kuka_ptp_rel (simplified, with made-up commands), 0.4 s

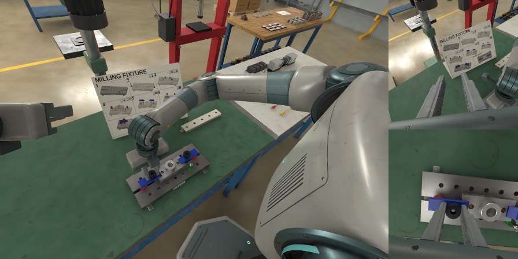R joints 62 13 -84 106 -117 96 112, 480 33 955, 0 0 -100, -37 -93 0, 30. L joints 73 58 -52 127 -98 64 18, 594 164 1316, 50 -61 -61, -77 -64 0, 35. Torso joints 875. Camera 220 255 1603, 29 -60 -75, -84 -54 10

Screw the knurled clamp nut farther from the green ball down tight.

R: PTP_REL {A1 -5.87, A2 -1.15, A3 7.16, A4 -0.01, A5 -4.82, A6 6.23, A7 38.98}
R: GRIP(0.0)
L: PTP_REL {A1 -0.01, A2 -0.01, A3 -0.01, A4 -0.06, A5 0.01, A6 -0.01, A7 -0.05}
